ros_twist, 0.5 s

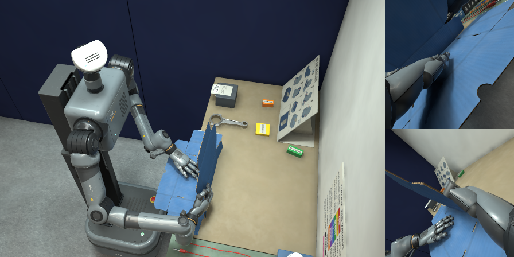R 487 -138 917, -49 87 -9, 87 48 -10, 2, tips 58 88 67, 29 106 124, 6 107 125, -18 106 121. L 390 31 767, 22 -8 -97, -91 34 -24, 28, tips 58 -103 74, 33 -143 96, 6 -153 101, -22 -144 97. Base. Camera 709 -997 2406, -16 62 -77, 97 23 -2

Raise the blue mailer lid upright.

right_twist: {linear: {x: -0.057, y: -0.005, z: -0.056}, angular: {x: 0.04, y: -0.67, z: 0.25}}
right_gripper: {position: 0.001}
right_thumb: {thumb_x: -0.001, thumb_y: 0.004, thumb_z: 0.000}
right_index: {index_x: 0.000, index_y: 0.000, index_z: 0.000}
right_middle: {middle_x: 0.000, middle_y: 0.000, middle_z: 0.000}
right_ring: {ring_x: 0.000, ring_y: 0.000, ring_z: 0.000}
left_twist: {linear: {x: 0.000, y: 0.000, z: 0.000}, angular: {x: 0.00, y: 0.00, z: 0.00}}
left_gripper: {position: 0.014}
left_thumb: {thumb_x: 0.000, thumb_y: 0.000, thumb_z: 0.000}
left_index: {index_x: 0.000, index_y: 0.000, index_z: 0.003}
left_middle: {middle_x: 0.000, middle_y: 0.000, middle_z: 0.000}
left_ring: {ring_x: 0.000, ring_y: 0.000, ring_z: 0.000}
cmd_vel: {linear: {x: 0.000, y: 0.000}, angular: {z: 0.000}}
